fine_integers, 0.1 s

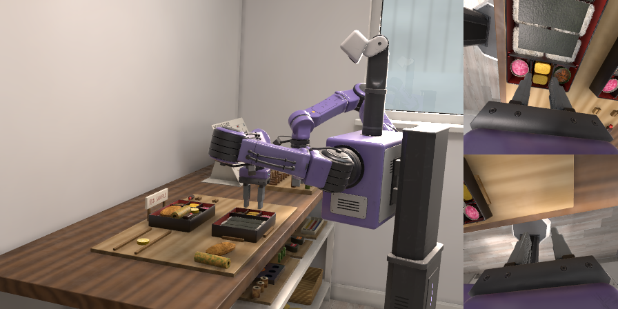R 342 -110 134, 0 0 -100, 24 -97 0, 42. L 406 85 78, 0 0 -100, 97 23 0, 37. Base. Camera -484 1596 542, 54 -83 -17, -83 -55 4
34207,-10966,13377,31175,3721,-57,4200,40642,8460,7844,19456,24663,-35,3729,0,0,0

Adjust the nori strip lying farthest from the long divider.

34181,-10937,13375,31170,3720,-54,4200,39331,14185,8632,19465,24672,-33,5829,0,0,-2
